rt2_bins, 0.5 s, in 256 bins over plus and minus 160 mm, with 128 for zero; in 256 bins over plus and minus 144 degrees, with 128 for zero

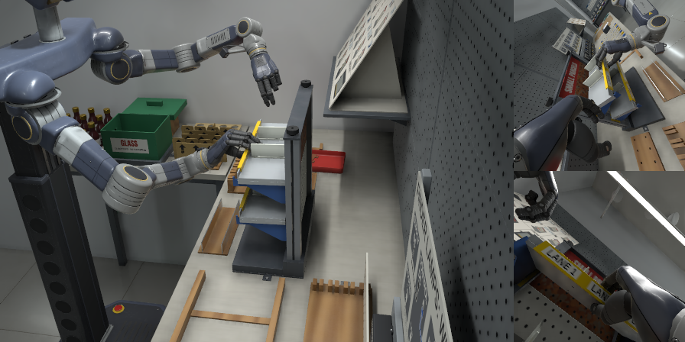R 588 -6 269, 98 2 -19, 19 10 98, 6, tips 15 34 125, 20 56 125, 3 54 126, -13 52 122, -28 57 109. L 579 255 311, 30 0 -95, -26 96 -9, 42, tips 15 -18 124, 24 -75 125, 6 -75 125, -10 -40 66, -21 -39 59. Base. Camera 835 -1239 912, -17 85 -50, 98 18 -4

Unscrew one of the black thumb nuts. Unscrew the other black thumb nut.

0 128 128 128 128 128 128 157 128 116 128 129 141 128 129 142 128 129 140 127 128 141 128 128 128 128 128 128 128 144 128 128 128 128 128 128 128 128 128 128 128 128 128 128 128 128 128 128
